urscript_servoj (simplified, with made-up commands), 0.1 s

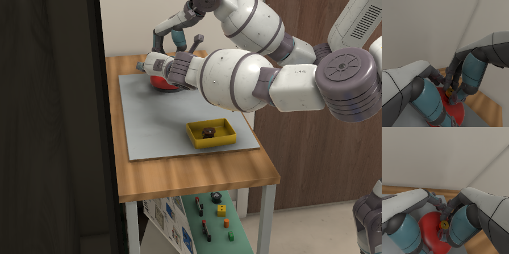R joints 24 13 15 111 -10 -96 29, 614 -478 88, 0 1 -100, 67 -75 -1, 16, tips 23 38 153, 34 78 155, 9 71 153. L joints 67 -4 -83 57 111 -24 3, 622 -461 66, -46 -68 -57, -79 61 -10, 107, tips 22 5 154, 30 -118 156, 7 -127 154. Torso joints 553. Base. Camera 992 884 684, -27 -82 -51, -95 31 0
right: servoj([0.4116, 0.2279, 0.2634, 1.9448, -0.1699, -1.6746, 0.5096])
right: rq_move(220)
right: set_thumb([0.023, 0.038, 0.153])
right: set_index([0.034, 0.078, 0.155])
right: set_middle([0.009, 0.071, 0.153])
left: servoj([1.1772, -0.0758, -1.4550, 1.0024, 1.9291, -0.4102, 0.0600])
left: rq_move(25)
left: set_thumb([0.022, 0.005, 0.154])
left: set_index([0.030, -0.118, 0.156])
left: set_middle([0.007, -0.127, 0.154])
set_torso([0.553])
set_base([0.000, 0.000, 0.0000])

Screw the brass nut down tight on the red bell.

right: servoj([0.4178, 0.2321, 0.2643, 1.9515, -0.1623, -1.6840, 0.4996])
right: rq_move(218)
right: set_thumb([0.024, 0.038, 0.153])
right: set_index([0.034, 0.079, 0.155])
right: set_middle([0.009, 0.073, 0.153])
left: servoj([1.2624, -0.0069, -1.5385, 1.1160, 1.8819, -0.3449, 0.2473])
left: rq_move(10)
left: set_thumb([0.022, 0.010, 0.153])
left: set_index([0.030, -0.124, 0.155])
left: set_middle([0.006, -0.130, 0.154])
set_base([0.000, 0.000, 0.0003])
